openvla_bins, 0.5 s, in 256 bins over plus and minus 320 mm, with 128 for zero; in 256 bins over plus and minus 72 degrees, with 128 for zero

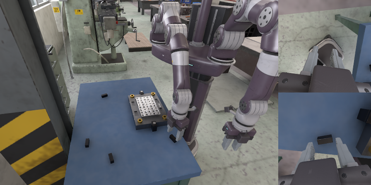R 172 200 764, -2 82 57, -51 -50 70, 52. L 384 227 664, -2 82 57, -100 -5 4, 31. Base. Camera 649, 2 -82 -58

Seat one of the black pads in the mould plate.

128 130 130 128 128 128 142 128 128 128 128 128 128 85 128 128 128
